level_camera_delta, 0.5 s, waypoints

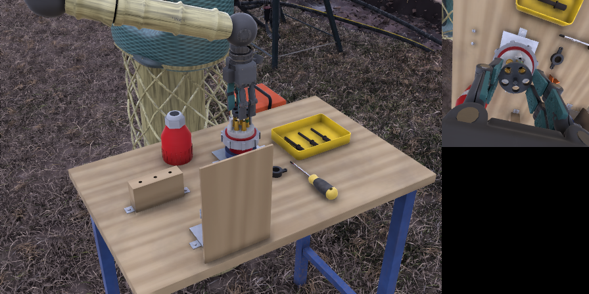R 42 746 1353, 1 100 1, 48 0 -88, 52. Base. Camera 913, -1 54 84, 100 2 0

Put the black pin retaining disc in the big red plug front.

R499509500500500500496 B500500500
